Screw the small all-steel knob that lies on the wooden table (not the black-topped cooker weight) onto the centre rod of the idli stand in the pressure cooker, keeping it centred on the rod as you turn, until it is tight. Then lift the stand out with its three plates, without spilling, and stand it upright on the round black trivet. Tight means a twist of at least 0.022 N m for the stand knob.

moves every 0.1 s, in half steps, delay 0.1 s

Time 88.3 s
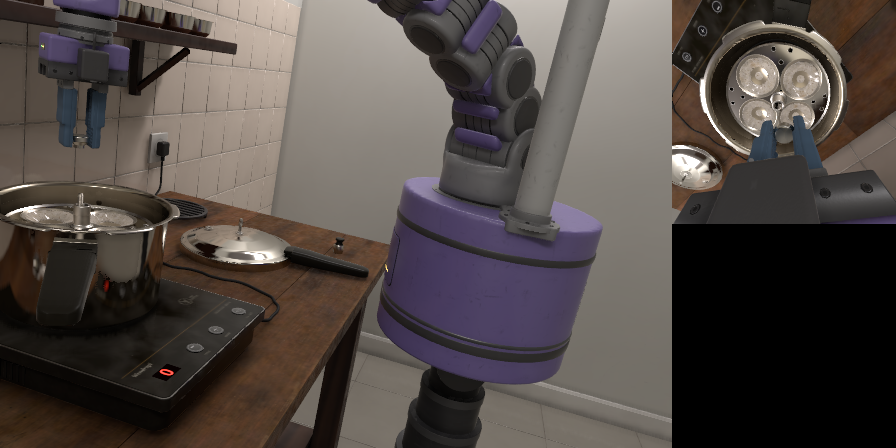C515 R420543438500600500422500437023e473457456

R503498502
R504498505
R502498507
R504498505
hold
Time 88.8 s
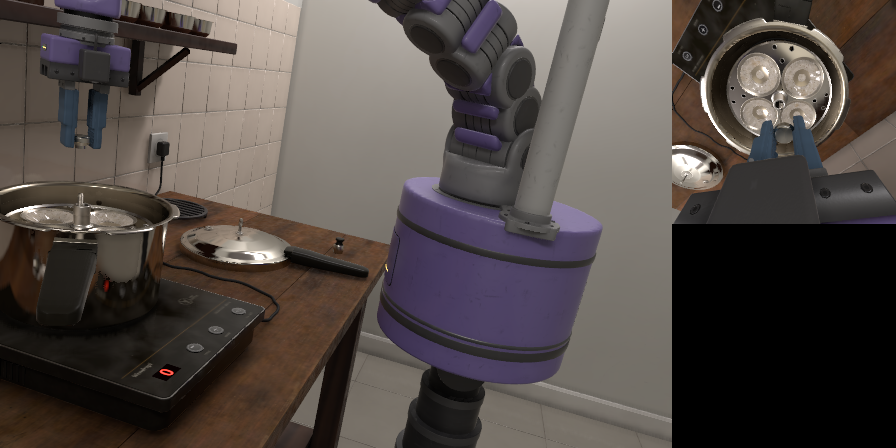C515 R420543439500600500422500438023e473457456

hold
R502504504500476500500
R504512505500452500500
R502516507500440500500
R502516507499432502500
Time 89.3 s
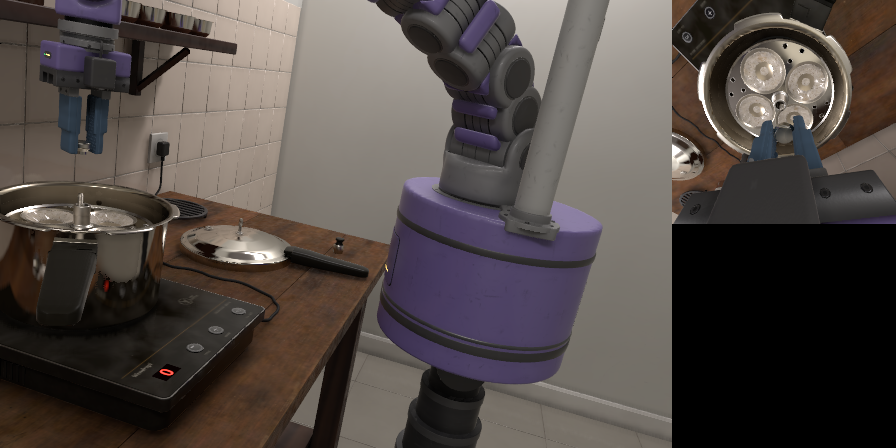C515 R420545439500600500438501421023e472458456

R502516507499430502500
R502516507500432500500
R502516507500436500500
R502514504500444500500
R502506504499468502500
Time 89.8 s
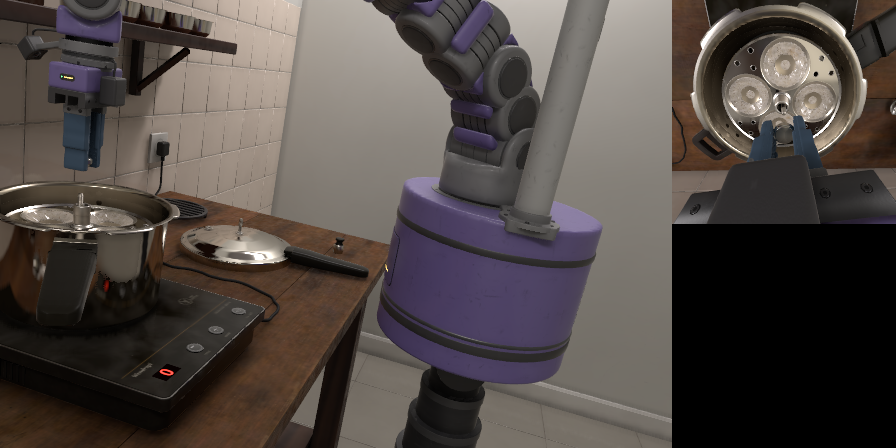C515 R420551441500600500496500400023e471460458

R503500502499490502500
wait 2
R503496502
hold
R503494502
hold
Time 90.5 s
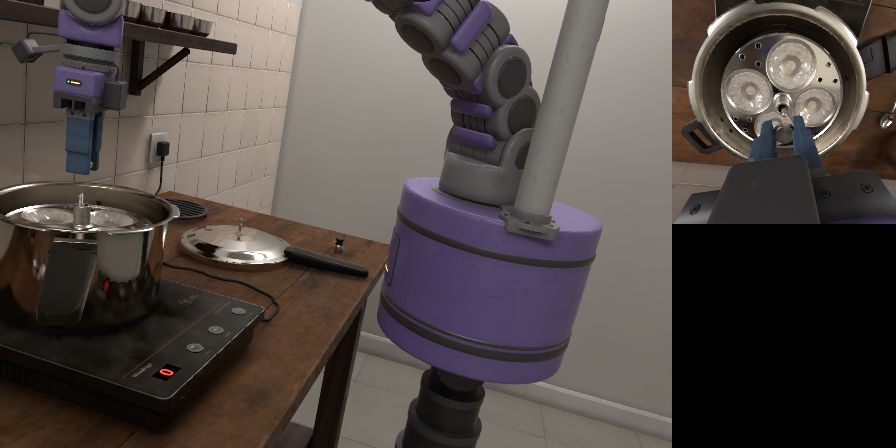C515 R420551441500600500506500400023e471460458

hold
hold
R503502502501500506500
R503510502501500513500
R506514502497500520500
R506516502498500523500
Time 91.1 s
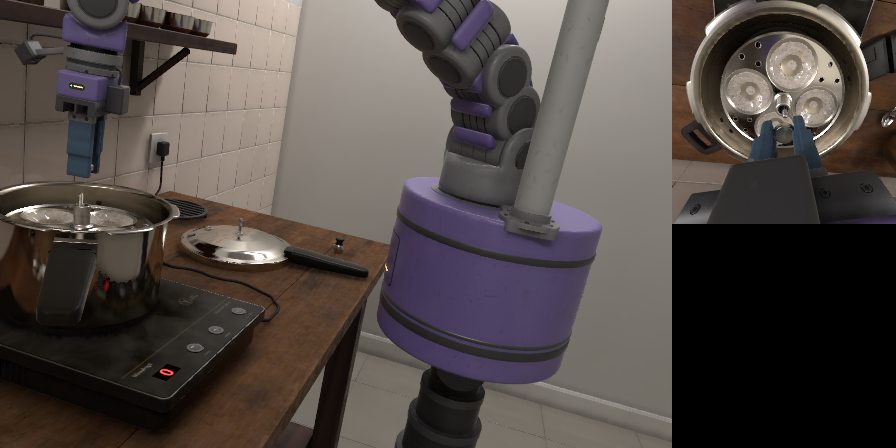C515 R421553441496600500506500400023e472459458

R504512501499500522500
R504512501498500516500
R506510502499500509500
R502502501
R504502501
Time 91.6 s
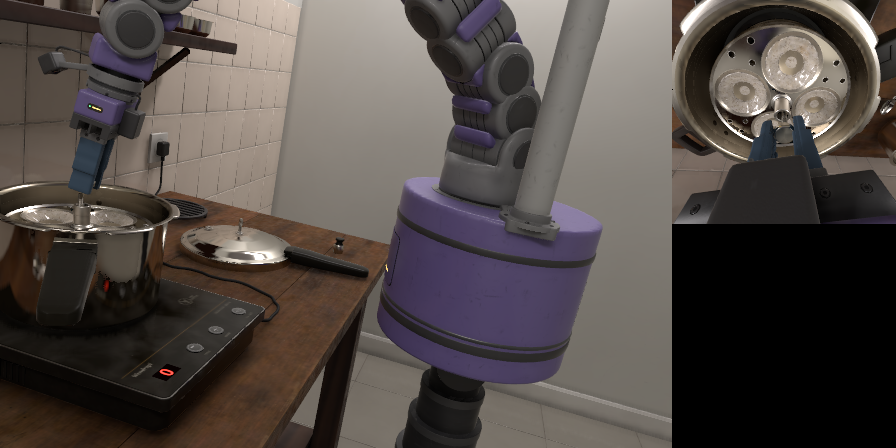C515 R421557441480598499506500400023e477457460

R504502501
R503502502
R502502501
R502500501
hold
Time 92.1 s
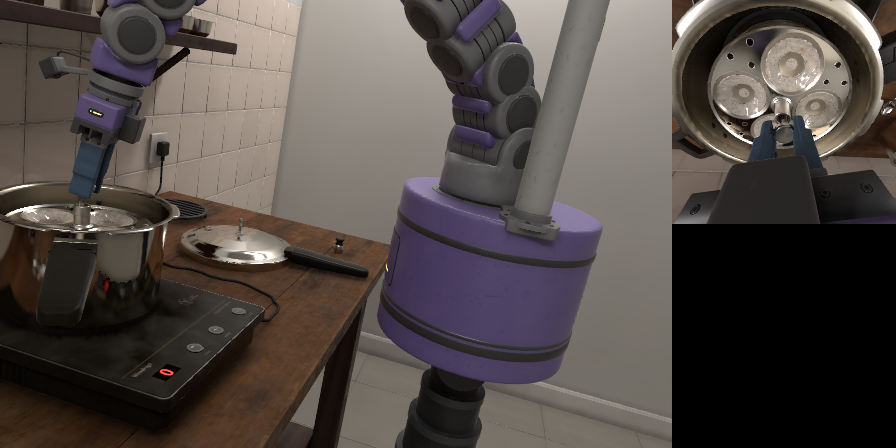C515 R422559441479598499506500400023e477457459

hold
R502500501500512500500
R502498501500526500500
R500498500500532500500
R499498502500528500500
R500498503500506500500
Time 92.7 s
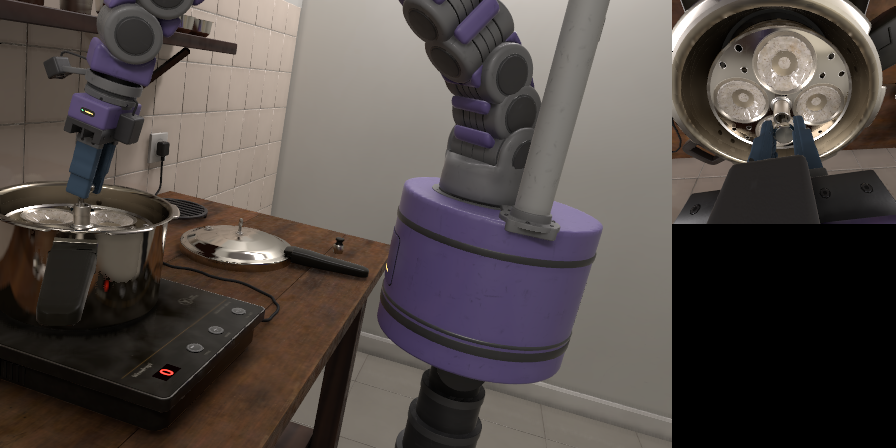C515 R421559440480598503487500401023e477458457

R500498503499482502500
R499498502499470502500
R499498502500472500500
R499498502500494500500
R500498503500518500500
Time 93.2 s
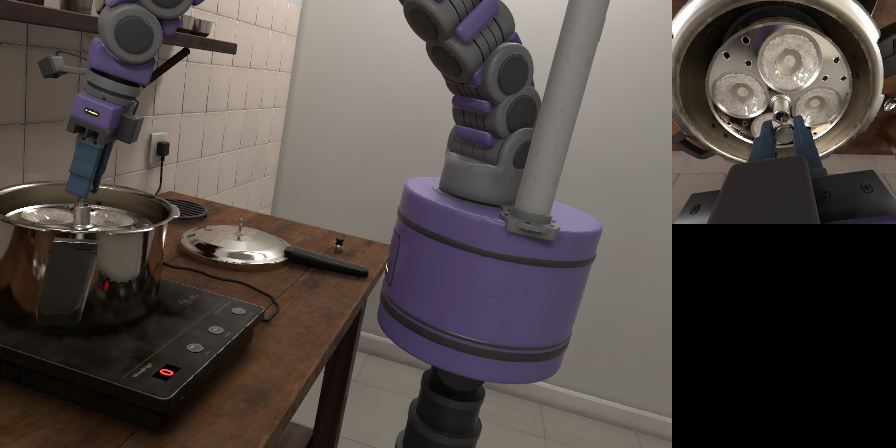C515 R421559441479598499503500400023e476458459

R500498500500530500500
R500498500500530500500
R502498501499518492500
R502498501496506485500
R502498501495502479500
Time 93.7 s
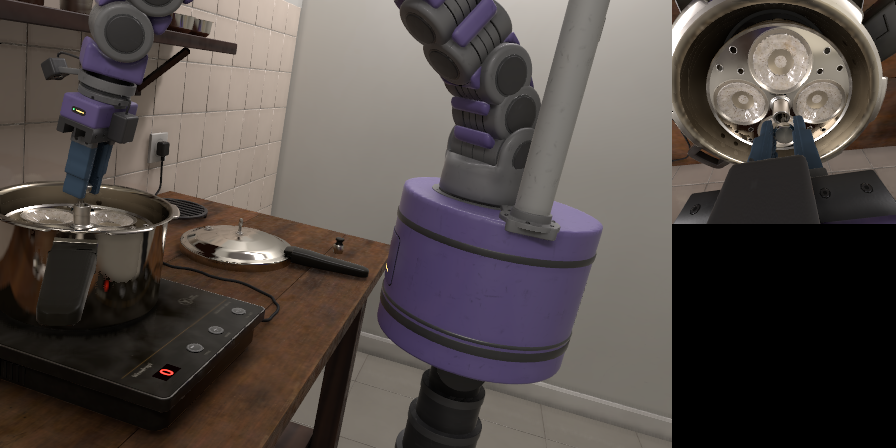C515 R420559441484599503482500402023e475459456

R502498501497500480500
R503498502496500485500
R503500502497500488500
hold
R504498501
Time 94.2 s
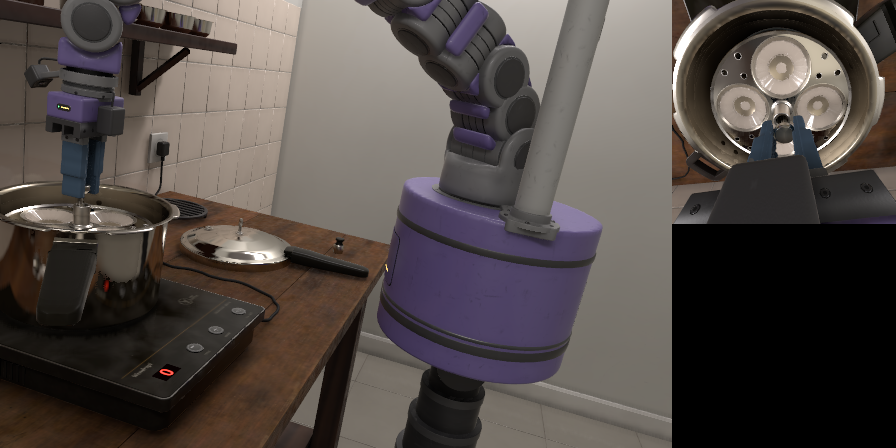C515 R420560441500600500481500402023e469464457

R504494501500500500500
hold
R503496502
R503498502e502514494
R503502502
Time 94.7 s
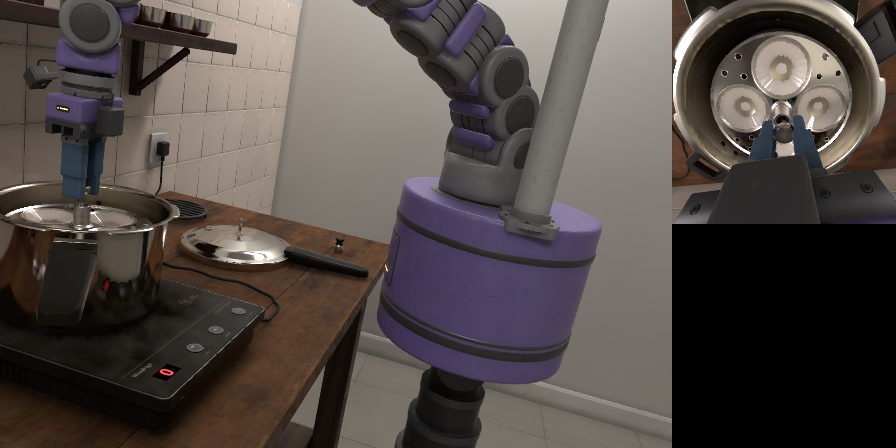C515 R420560440500600500481500402023e469464457

R504506501
R500506503
hold
R503500502500504500500
R503500502500522500500
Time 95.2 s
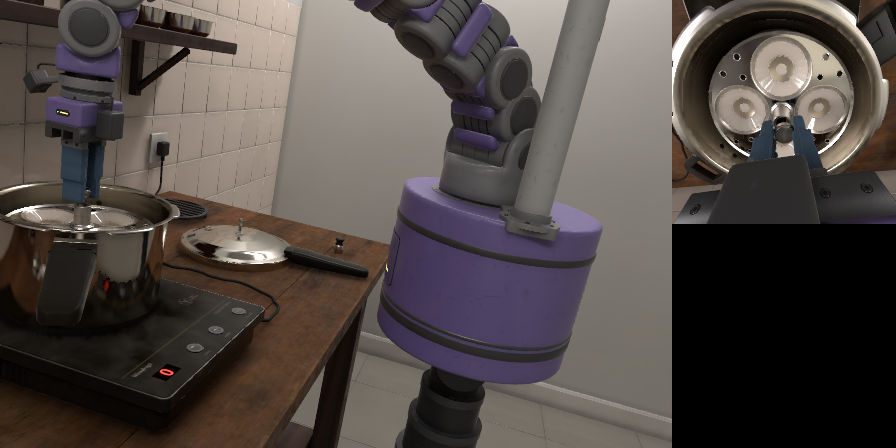C515 R421561440500600500481500402023e469466457

R503500502500544500500
R503500502500572500500
R503500502500594500500
R502500504498604499500
R502500504497606500500
